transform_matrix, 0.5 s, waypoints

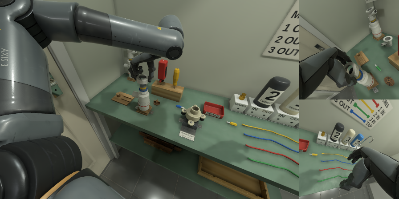R 480 -267 233, 0 0 -100, 87 -49 0, 74, tips 17 1 123, 28 92 125, 6 92 124, -13 40 67. L 508 290 214, -2 2 -100, 6 -100 -2, 48, tips 17 -14 124, 26 -78 125, 6 -78 125, -13 -42 56. Base. Camera 124 41 483, 65 36 -66, 49 -87 0
right matrix: 0.490 0.872 -0.003 0.480 0.872 -0.490 0.004 -0.267 0.002 -0.004 -1.000 0.233; gripper: 0.074; thumb: 0.017 0.001 0.123; index: 0.028 0.092 0.125; middle: 0.006 0.092 0.124; ring: -0.013 0.040 0.067
left matrix: 0.998 0.062 -0.023 0.508 0.062 -0.998 0.020 0.290 -0.022 -0.022 -1.000 0.214; gripper: 0.048; thumb: 0.017 -0.014 0.124; index: 0.026 -0.078 0.125; middle: 0.006 -0.078 0.125; ring: -0.013 -0.042 0.056
base: 0.000 0.000 0.000

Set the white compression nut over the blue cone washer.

right thumb: 0.017 0.002 0.123; middle: 0.006 0.091 0.124; ring: -0.013 0.040 0.066
left matrix: 0.998 0.061 -0.023 0.507 0.062 -0.998 0.020 0.291 -0.022 -0.022 -1.000 0.200; gripper: 0.033; thumb: 0.018 -0.034 0.121; index: 0.025 -0.068 0.124; middle: 0.006 -0.068 0.123; ring: -0.013 -0.042 0.057
